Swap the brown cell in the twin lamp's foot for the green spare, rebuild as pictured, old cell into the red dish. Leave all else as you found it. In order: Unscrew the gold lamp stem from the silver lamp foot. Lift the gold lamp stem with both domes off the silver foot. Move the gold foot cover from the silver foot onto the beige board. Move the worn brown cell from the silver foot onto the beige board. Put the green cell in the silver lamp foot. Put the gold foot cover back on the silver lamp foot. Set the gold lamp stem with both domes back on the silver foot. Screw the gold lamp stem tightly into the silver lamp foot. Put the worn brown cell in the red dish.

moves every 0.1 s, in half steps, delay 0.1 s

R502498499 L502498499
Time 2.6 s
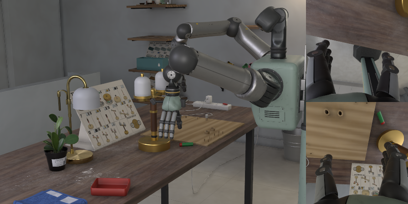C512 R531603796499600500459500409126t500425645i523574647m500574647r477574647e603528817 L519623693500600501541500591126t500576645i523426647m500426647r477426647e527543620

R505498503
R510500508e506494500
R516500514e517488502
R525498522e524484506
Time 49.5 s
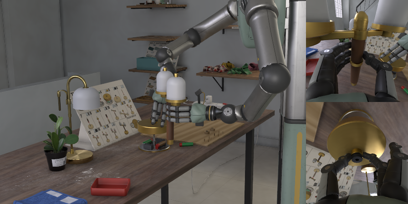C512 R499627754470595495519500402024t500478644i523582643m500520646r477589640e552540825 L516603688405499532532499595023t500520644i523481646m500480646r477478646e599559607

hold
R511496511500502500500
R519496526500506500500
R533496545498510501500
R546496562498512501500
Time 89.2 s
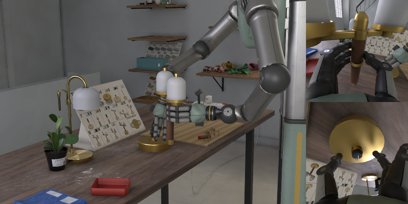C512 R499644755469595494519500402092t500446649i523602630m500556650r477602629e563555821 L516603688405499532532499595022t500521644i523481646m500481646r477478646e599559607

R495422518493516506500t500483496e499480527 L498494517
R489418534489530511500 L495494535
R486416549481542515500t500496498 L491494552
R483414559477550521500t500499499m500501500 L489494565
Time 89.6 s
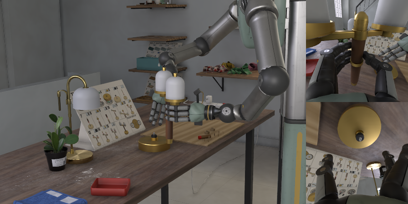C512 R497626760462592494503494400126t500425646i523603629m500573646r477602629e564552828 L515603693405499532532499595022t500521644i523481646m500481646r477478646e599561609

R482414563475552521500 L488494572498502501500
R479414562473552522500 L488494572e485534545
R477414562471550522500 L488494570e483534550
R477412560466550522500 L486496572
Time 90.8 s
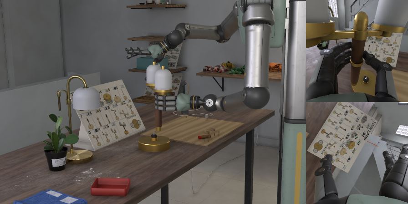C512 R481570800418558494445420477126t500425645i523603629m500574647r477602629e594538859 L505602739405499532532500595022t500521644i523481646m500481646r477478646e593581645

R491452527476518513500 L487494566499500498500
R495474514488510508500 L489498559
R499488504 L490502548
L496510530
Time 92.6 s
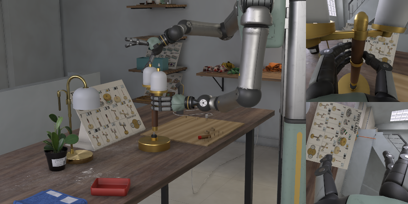C512 R478561806414550495450413497126t500425645i523603629m500574647r477602629e599535862 L501606756405501533533500595022t500521644i523481646m500481646r477478646e590583664

hold
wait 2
Rt500496498m500503498
Rt500488493m500512494
Rt500479486i500499500m500522488
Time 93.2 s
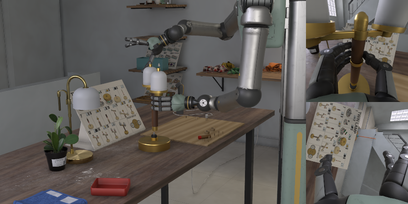C512 R478561806414550495450413497126t500424644i523603629m500575646r477602629e599535862 L501606756405500533533500595022t500521644i523481646m500481646r477478646e590583664

Rt500476482m500525484
Rt500481485
Rt500488489
Rm500504496
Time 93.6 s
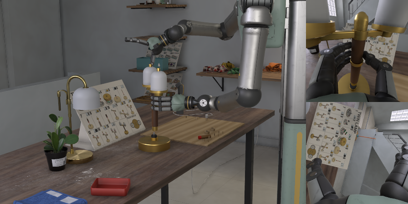C512 R478561806414550495450413497126t500402629i523602629m500600631r477602629e599535862 L501606756405500533533500595022t500521644i523481646m500481646r477478646e590583664

Rt500497497
hold
L499498498
L499500496
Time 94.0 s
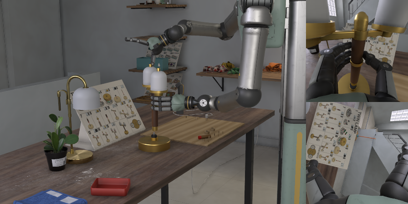C512 R478561806414550495450413497126t500398625i523602629m500601629r477602629e599535862 L501606756405500533533500595022t500521644i523481646m500481646r477478646e590583664

L497504497501500502500
L496506495
L497508497
L499508498
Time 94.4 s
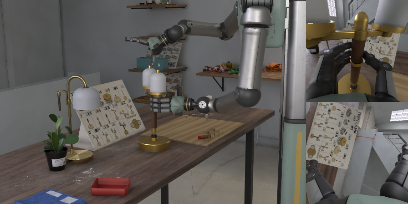C512 R478561806414550495450413497126t500398625i523602629m500601629r477602629e599535862 L500608756405500533533500595022t500521644i523481646m500481646r477478646e590583665

L501508498
L503506497500502500500
L503504495500510500500
L503504497500520500500
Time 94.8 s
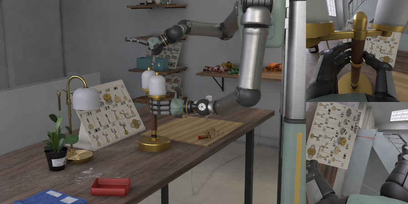C512 R478561806414550495450413497126t500398625i523602629m500601629r477602629e599535862 L499611755406500534534500594022t500520644i523480646m500480646r477479646e590583666

L501502496500530500500
L500502494500538500500
R501498498 L498502494500542500500e440474417
L498500494500544500500
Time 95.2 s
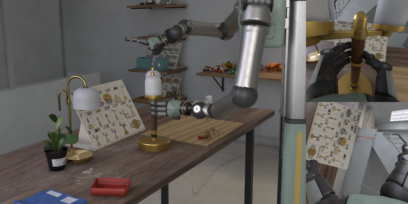C512 R478561806414550495450413497126t500398625i523602629m500601629r477602629e599535862 L499611755416499555555500584022t500520644i523480646m500480646r477478646e583581652

L498500492500546500500
L496500493500546500500
L496500495498544501500
L496500495498544501500
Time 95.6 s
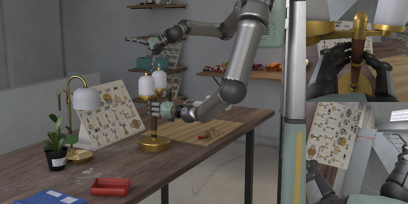C512 R478561806414550495450413497126t500398625i523602629m500601629r477602629e599535862 L499611755439499579579500561022t500520644i523480646m500480646r477479646e570574638

L494500493500544500500
L494500493500544500500e436462493
L495498495500538500500e442466501
L495496495500528500500
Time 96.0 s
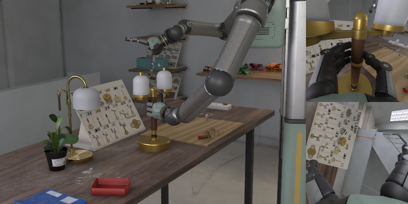C512 R478561806414550495450413497126t500398625i523602629m500601629r477602629e599535862 L499611755468500595595500532022t500520644i523480646m500480646r477479646e558566633

L496492495500516500500
L497490497
L499488496
L499488496
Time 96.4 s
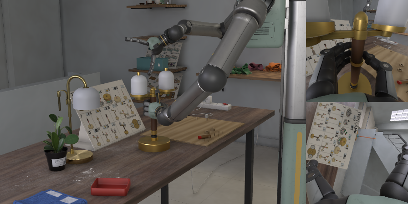C512 R478561806414550495450413497126t500398625i523602629m500601629r477602629e599535862 L498611755478501598598500522022t500520644i523481646m500480646r477479646e552562633

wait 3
L497492497
hold
L499496496t500477490i500514495m500513495r500512496
Lt500492498i500505499m500505499r500504499
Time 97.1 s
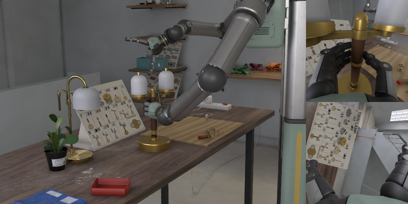C512 R478561806414550495450413497126t500398625i523602629m500601629r477602629e600534862 L498611755479501598598500521022t500520644i523481646m500480646r477479646e552562633

Lt500501500i500499500m500499500r500499500
hold
Li500499500m500499500r500499500
Lt500500499i500499500m500499500r500499500
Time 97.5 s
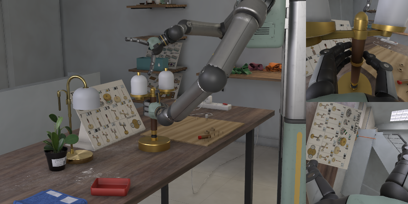C512 R478561806414550495450413497126t500398625i523602629m500601629r477602629e599535862 L498611754478500598598500522027t500523645i523479647m500479646r477477646e552562633

Lt500501499i500497500m500497500r500497500
Lt500506499i500492500m500493500r500493500
Lt500511500i500490500m500490500r500490500
Lt500512500r500493500
Lt500507501
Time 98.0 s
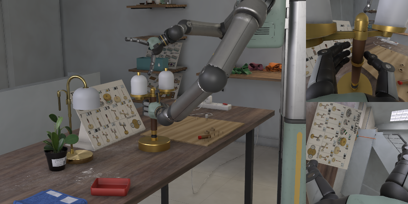C512 R478561806414550495450413497126t500398625i523602629m500601629r477602629e599535862 L498611754478500598598500522037t500528644i523473647m500474647r477472646e553562633

Lt500502501r500500501
R501498496 L502500499
R498502486 L502508499t500499500
R490504472 L502518499498498501500
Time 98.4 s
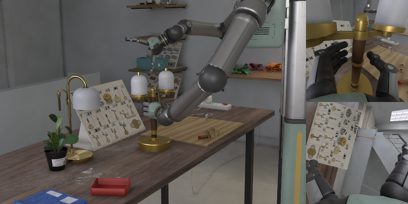C512 R478561805414550495450413497126t500398625i523602629m500601629r477602629e599535862 L498611754478500598598500522048t500534645i523469647m500468647r477468647e552562633

R480508448 L503534497496496499500
R471514423 L503548497496496499500
R467518409e437550444 L503556497496494499500
R469516407e439542444 L504558499496490499500
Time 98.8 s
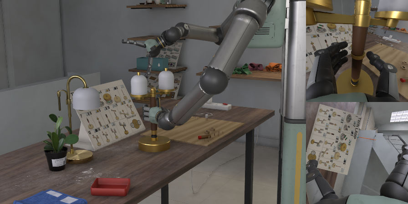C512 R474563795414550495450413497126t500398625i523602629m500601629r477602629e591543855 L498618754476502597597501524048t500534645i523469647m500468647r477469647e554565636

R487512414498500501500e454534452 L506554498495484497500
R509508427 L508550500495476497500
R525502448 L509542502493468498500
R528498467501500502500 L509536504493464498500
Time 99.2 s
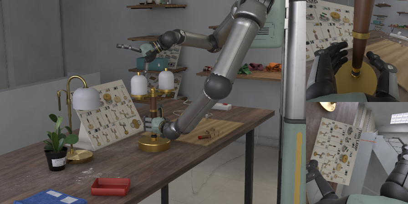C512 R470567777414550495450414498126t500398625i523602629m500601629r477602629e582550845 L498631754465506593594500535048t500534645i523469647m500468647r477469647e560571642

R524498487 L509528504496460499500e553532533
R517498502 L507522504496456499500
R523500508500502500500 L505516505498456499500
R536500511 L505508505498456501500
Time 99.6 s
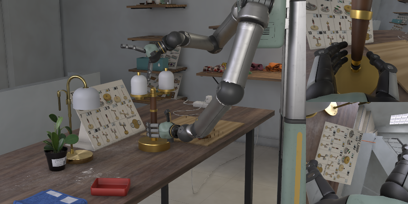C512 R475567773413550495450413497126t500398625i523602629m500601629r477602629e582551845 L499637755439510579579500561048t500534645i523469647m500468647r477469647e572578649

R553498506 L507502504498458501500
R566498501500498500500 L507498502500462500500
R578498483500492500500e531476531 L504498501500472500500
R583498461500486500500e521476525 L502498501500482500500
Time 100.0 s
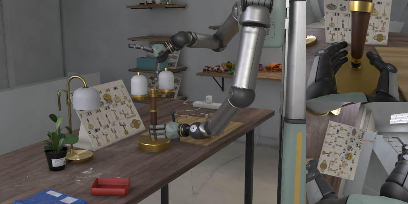C512 R485567775413550495450413498126t500398625i523602629m500601629r477602629e589548850 L499639755419510557558500582048t500534645i523469647m500468647r477469647e584583661

R577498433500480500500 L502500499500490500500
R567500411500474500500
R548500394500470500500
R527500385500468500500e462528460
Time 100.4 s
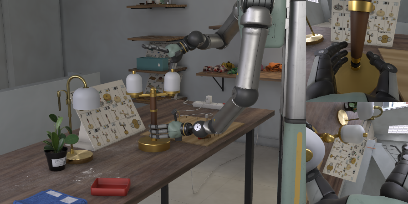C512 R502567762415550483451413490126t500398625i523602629m500601629r477602629e591547852 L500639755414510550550501586048t500534645i523469647m500468647r477469647e587583666

R500500384500468500500e445526451
R476500390500472500500e438528440
R452502407500478500500e435524435
R433500427500484500500e435514437
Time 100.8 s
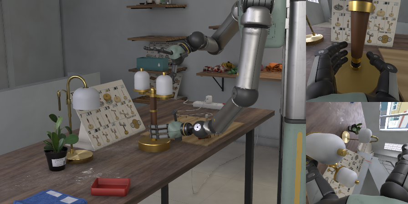C512 R502567737421550464455413479126t500398625i523602629m500601629r477602629e580553841 L500639755414510550550501586048t500534645i523469647m500468647r477469647e587583666

R415500455e442504445
R406498482499502498500e451496457
R403498516500510500500e464490473
R406498542500518500500e474488486
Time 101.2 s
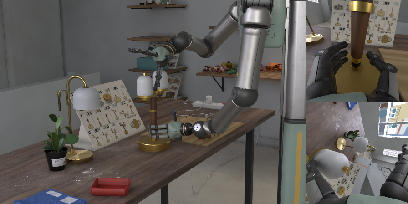C512 R484567727423550460456413476126t500397625i523602629m500601629r477602629e568554829 L500639755414510550550500586048t500534645i523469647m500468647r477469647e587583666

R419498570498526501500e488488501
R437496588499530502500e500488515
R460496604501532502500e512490530
R485498612502532499500e525490539
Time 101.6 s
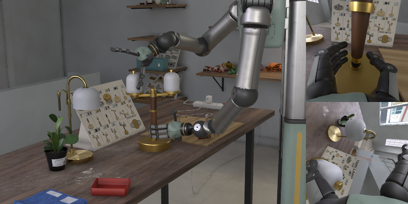C512 R466567740417550473452413485126t500397625i523602629m500601629r477602629e564552829 L499639755414510550550500586048t500534645i523469647m500468647r477469647e587583666

R513498610500530500500e538490548
R536498602501526502500
R556498584502520501500
R569498564502514499500
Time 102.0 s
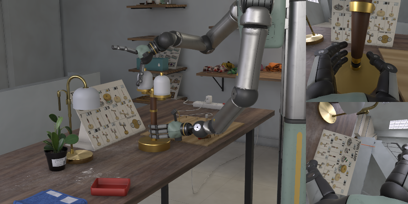C512 R467567765414550492450413496126t500397625i523602629m500601629r477602629e573550839 L500639755414510550550500586048t500534645i523469647m500468647r477469647e587584666

R573498538500508500500
R567498519
R555498504500498500500e527476530
R545500496e518480522
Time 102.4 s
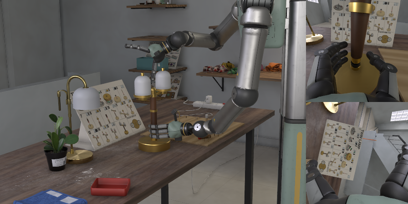C512 R481567775413550498450413499126t500397625i523602629m500601629r477602629e584547849 L500639755414510550550501586048t500534645i523469647m500468647r477469647e587584666

R529500492502498499500
R519500493502498499500
hold
R505498496
